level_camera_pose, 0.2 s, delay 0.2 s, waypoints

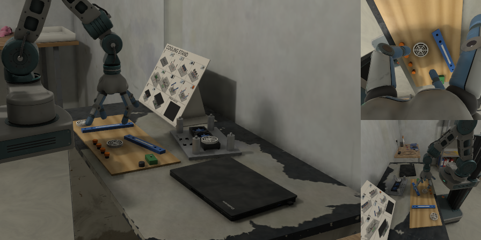R -229 527 1602, 0 100 0, 83 0 -56, 74, tips 0 -46 157, 124 0 138, 0 46 157, -124 0 138. Base. Camera 641, 0 32 95, 100 -1 0
R443632651500600500583500444074t500500500i500500500m500500500r500500500 B500500500

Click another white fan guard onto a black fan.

R442644650500600500584500445073t500499500
